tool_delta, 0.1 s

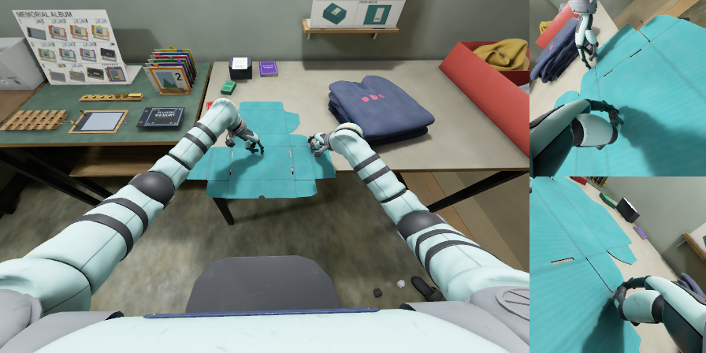R 207 555 460, -1 100 4, -19 -4 98, 0, tips 28 66 79, 23 92 102, 4 34 54. L -61 538 439, -20 98 -8, -91 -21 -35, 0, tips 27 -65 79, 24 -92 102, 4 -34 54. Base. Head -1 52. Camera 1360, 0 85 52, 100 0 0

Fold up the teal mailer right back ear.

R508502502500500500500t500499500i502501500m500500501 L501499511494500500500i501499500m500500500 B500500500
